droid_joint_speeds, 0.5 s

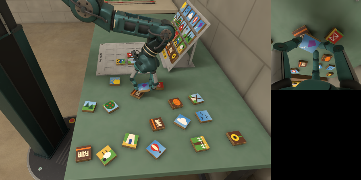R joints -14 37 43 -6 -112 -5, 516 87 873, 14 -2 -99, 94 33 13, 41, tips 0 -52 154, 15 9 151, -15 9 151. Torso joints 811. Base. Camera 603 -464 1378, -19 70 -69, 96 27 1

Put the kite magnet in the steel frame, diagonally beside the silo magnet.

[-0.12, -0.04, 0.08, 1.03, 0.36, 1.59, 0.82, 0.000, 0.000, 0.000, 0.000, 0.000, 0.000, 0.000, 0.000, 0.000, 0.000, 0.000, 0.000, 0.000]
